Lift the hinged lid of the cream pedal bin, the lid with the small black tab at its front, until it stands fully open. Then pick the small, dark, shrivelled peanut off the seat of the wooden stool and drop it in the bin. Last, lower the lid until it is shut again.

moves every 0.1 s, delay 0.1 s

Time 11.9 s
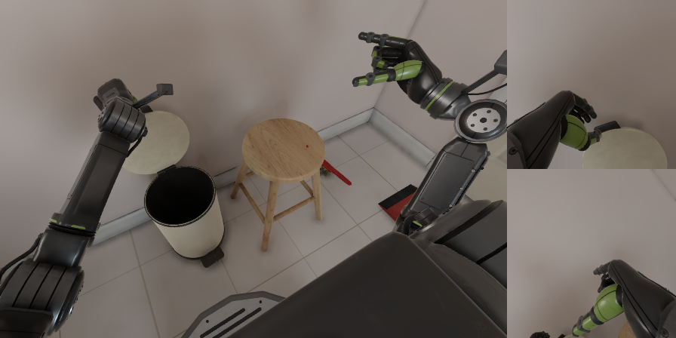C553 R551563362404507527524474593070t515489623i515604624m507543575r490540566l478539561e568625284 L421604381488582556560551438022t515472625i521435626m504435625r487434621l473432610e423599267

R499518512503495492500t500513501i500488499
R498525516504493490500i500489490
R498529519505492487500t500504499i501486482
R498532520505491486500t500501497i501489484
R498533520506490485500t500504493i501490491
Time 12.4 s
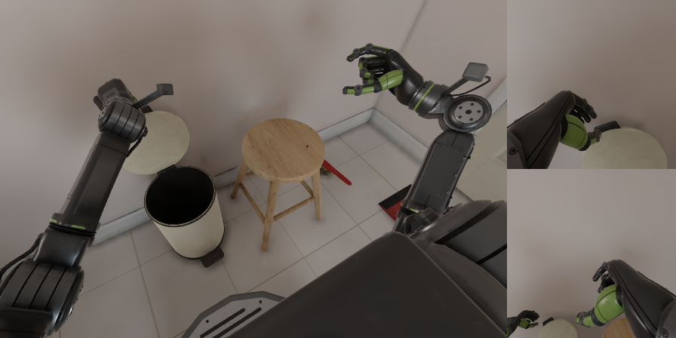C553 R550576370404523516507465593043t515504625i516580612m507543575r490540566l478539559e570623287 L421604381488582556560551438022t515472625i521435626m504435625r487434621l473432610e423599267

R497533520506490485500t500510486i501490498
R497532519506491485500t500511484i501488500
R498531518505491484500t501510487i501495500
R498530516505491484500t501509494i501495500
R498530516506491485500t501510498
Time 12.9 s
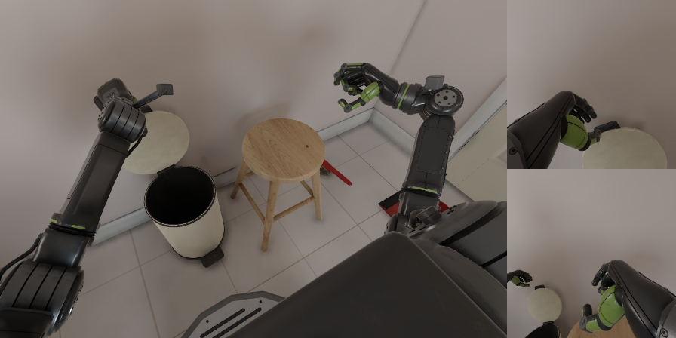C553 R549596380412548502479458588023t516517607i517567608m507543575r490540566l478539559e576618294 L421604381488582556560551438022t515472625i521435626m504435625r487434621l473432610e423599267

R497530515506491485500t501510500i500499500
R497528514506491485500t500505498i501494497m500500498r500501499l501500499
R497528512506490485500t501502499i500499500m499500500r500501500l501500500
R497528511506490485500t501501500i500500501
R497527511506491484500t500503501m500500501r500500501
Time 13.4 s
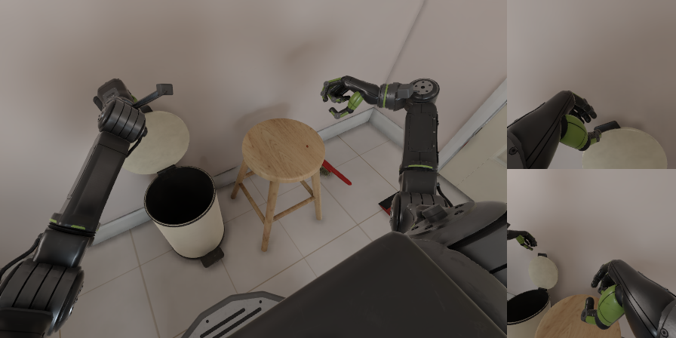C553 R548613388429570493452458577011t517527606i518562607m506543574r490541565l479539559e579610303 L420604381488582556560551438022t515472625i521435626m504435625r487434621l473432610e423599267

R497526510506491484500t500507498i501493497m500500499r500500499l500500499
R497525509506491485500t500499500i500501500r500499500l500499500
R497525508506491485500t500499500m500501500
R497525507506491485500t500498501m500500501r500500501l500500501
R497525506506490485500m500500501
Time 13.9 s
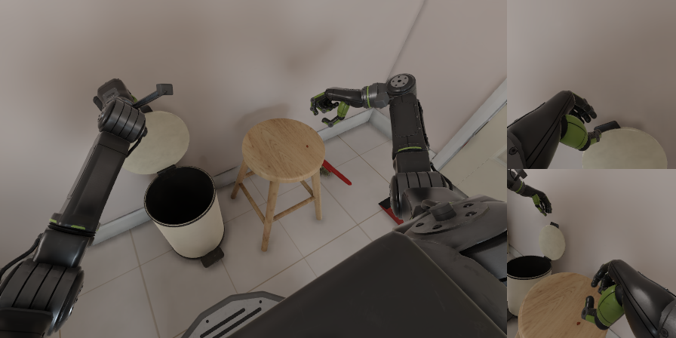C553 R548629393453588491428468562010t517529606i518564608m506544574r490540566l479539559e579604311 L420604381488582556560551438022t515472625i521435626m504435625r487434621l473432610e423599267

R497524505505490485500
R497523504506491485500
R497522503506491485500
R497522502506490485500
R497520501505491486500
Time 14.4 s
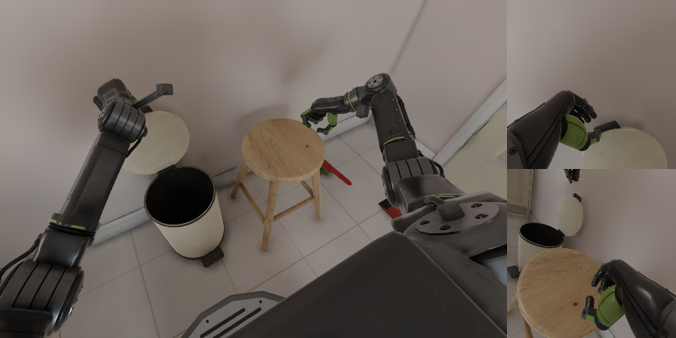C553 R547643395480598494412485544010t517530606i518565608m506543574r490540566l478539560e575601317 L420604381488582556560551438022t515472625i521435626m504435625r487434621l473432610e423599267

R497518500505492487500
R498514500504494490500
R498509499503495493500
R499504499502497496500
R499500499
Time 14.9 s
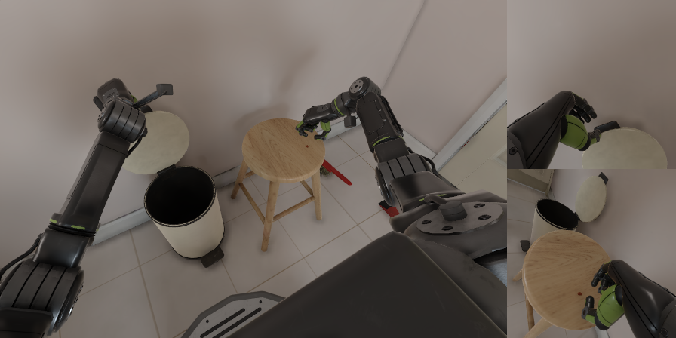C553 R547652396499600500405500532010t517530606i518565608m506543574r490540566l478539560e573600318 L421604381488582556560551438022t515472625i521435626m504435625r487434621l473432610e423599267

hold
hold
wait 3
R500497498
hold
R500498499
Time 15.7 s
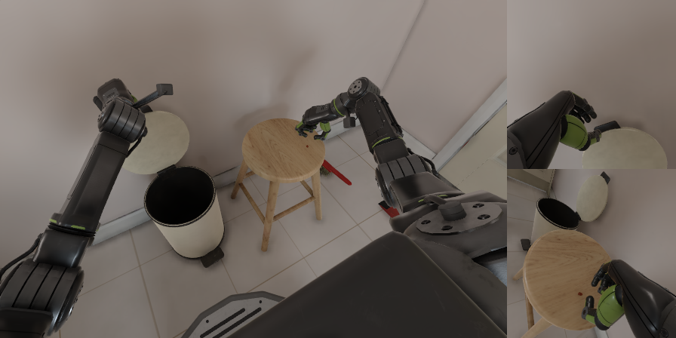C553 R547652396500600500405500532010t517530606i518565608m506543574r490540566l478539560e573601318 L421604381488582556560551438022t515472625i521435626m504435625r487434621l473432610e423599267

hold
hold
R498505499
R497512499
R497515499
R498514499
